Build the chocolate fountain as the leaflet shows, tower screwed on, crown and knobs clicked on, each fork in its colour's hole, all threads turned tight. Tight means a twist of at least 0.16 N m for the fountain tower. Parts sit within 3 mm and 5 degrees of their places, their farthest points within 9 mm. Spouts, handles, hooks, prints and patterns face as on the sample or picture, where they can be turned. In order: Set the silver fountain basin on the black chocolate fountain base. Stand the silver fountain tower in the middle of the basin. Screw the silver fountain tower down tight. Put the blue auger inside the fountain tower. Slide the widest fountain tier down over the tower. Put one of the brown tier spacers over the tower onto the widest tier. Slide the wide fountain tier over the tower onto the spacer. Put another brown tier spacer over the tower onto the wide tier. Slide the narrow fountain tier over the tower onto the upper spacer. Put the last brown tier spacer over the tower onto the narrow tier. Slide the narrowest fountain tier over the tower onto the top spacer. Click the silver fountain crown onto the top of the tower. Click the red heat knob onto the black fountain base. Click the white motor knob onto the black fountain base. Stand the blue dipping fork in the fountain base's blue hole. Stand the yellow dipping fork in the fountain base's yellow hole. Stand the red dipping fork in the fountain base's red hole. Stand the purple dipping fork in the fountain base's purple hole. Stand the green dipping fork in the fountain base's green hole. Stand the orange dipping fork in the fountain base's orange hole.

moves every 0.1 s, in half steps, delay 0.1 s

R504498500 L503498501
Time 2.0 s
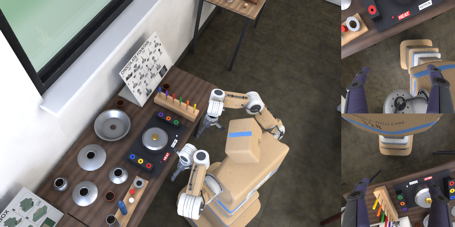C560 R567845423500600500424500435126t500426646i500574647e621803442 L535857369500600500576500565126t500575646i500426647e536797311

R504494498 L504494500
R504484498e499490498 L504484498e515484495
R504472498e499476498 L504470498e521468492
R506458499501500502500e498464496 L504458498501500502500e512456497
R504450500e499462498 L504450498e505452502
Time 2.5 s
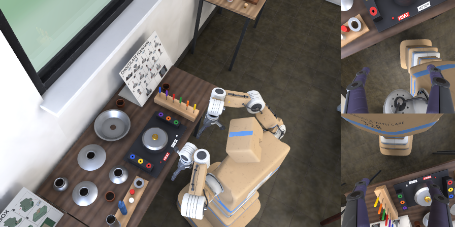C560 R567842423500600500424500435126t500426646i500574647e621800441 L535854369500600500576500565126t500575646i500426647e539793310

R503444501e503458496 L502444499e507450505
R502448499e504456494 L503448501e504452505
R504454498e505454493 L503454501e499454503
R504454498e505454493 L502452499e495454504
R503452501e505454493 L502450499e495454504
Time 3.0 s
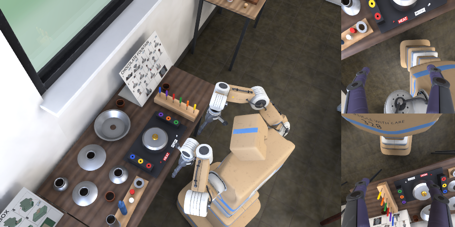C560 R568828423500600500424500435126t500426646i500574647e622789440 L535840369500600500576500565126t500575646i500426647e540781310

R503458501e502458495 L504456500e496456502
R503458501e504456494 L504458500e498456501
R504456500e505454493 L503456501e498456501
R504454500e505456496 L503454501e495456504
R503452501e503456496 L503452501e495454504
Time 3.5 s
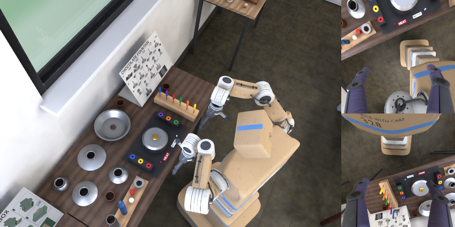C560 R567818423500600500424500435126t500426646i500574647e624776438 L535830369500600500576500565126t500575646i500426647e540769311

R503456501e502456495 L504456500e496456502
R503456501e502456495 L504454498e499456503
R504456498e502456495 L502456499e497456504
R503464501e502456495 L503464501e492458502
R503476501e500464496 L503476501e487468500
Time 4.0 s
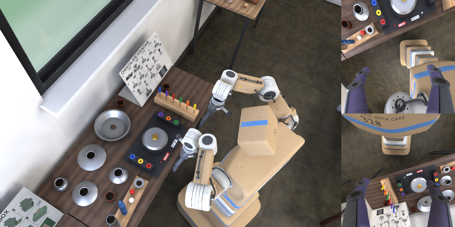C560 R567806423500600500424500435126t500426646i500574647e625765437 L535817369500600500576500565126t500575646i500426647e540758311

Re499482498 L503488501
hold
R504496500 L504496500500500500500
hold
hold
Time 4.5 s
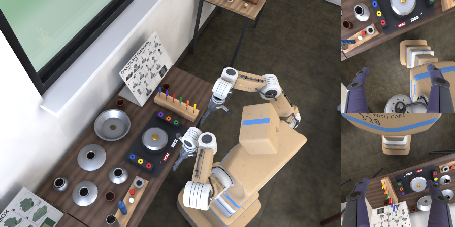C560 R567804423500600500424500435126t500426646i500574647e626760436 L535816369500600500576500565126t500575646i500426647e538754311

hold
R504498498497502499500
R503498496493510499500
R501498493489520501500
R499498489485532501500
R498498486479544497500
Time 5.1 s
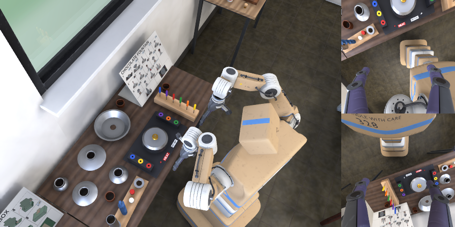C560 R567804422500600496419497441126t500426646i500574647e626760437 L535815369500600500576500565126t500575646i500426647e538754311

R496498482473556495500
R491494482468566493500
R490492483464574489500
R484490485459582484500
R479486488455592480500
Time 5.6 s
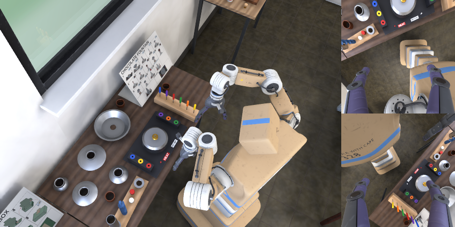C560 R565804418497597475402493484126t500426646i500574647e628759444 L535815369500600500576500565126t500575646i500426647e538754311

R472484493451598472500
R467484500447606463500
R463484511443610456500
R460486523440614449500
R457490536437616444500e519520553
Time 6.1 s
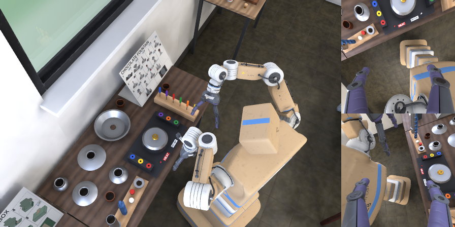C560 R555800416481578441434534567126t500426646i500574647e633762457 L535815369500600500576500565126t500575646i500426647e538754311

R458498547435614438500e521522552
R461506558432614433500
R464514573430614432500
R471526583427612431500
R480538592425610432500
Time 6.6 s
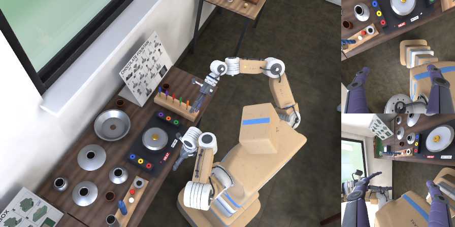C560 R543800429452558434540581543126t500426646i500574647e640768472 L535815369500600500576500565126t500575646i500426647e538754311

R489548598424608434500
R501554599426606438500
R511560601430602442500
R522566602432602446500
R532570600435598453500
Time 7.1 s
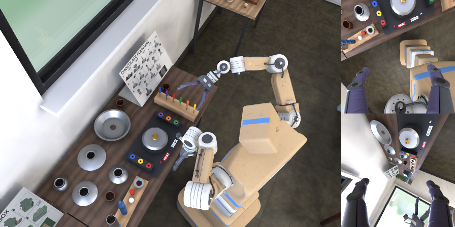C560 R540814455428554456567537436126t500426646i500574647e650777485 L535815369500600500576500565126t500575646i500426647e538754311

R541568596439594461500
R548566590446588466500e534538530
R553562583451582472500
R554556576458576478500
R555552569465572482500
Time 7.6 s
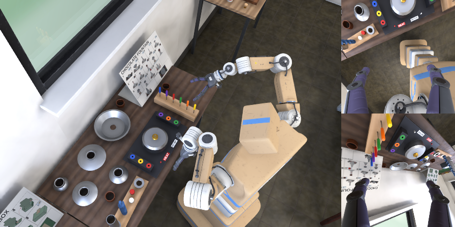C560 R551832481424564487498477403126t500426646i500574647e660786493 L535815369500600500576500565126t500575646i500426647e538754311

R556546562469566486500e526524512
R552536553475558490500e521526512
R547530546481550493500e518522509
R540524536485542496500e514516506
R535520527488532497500e513512505
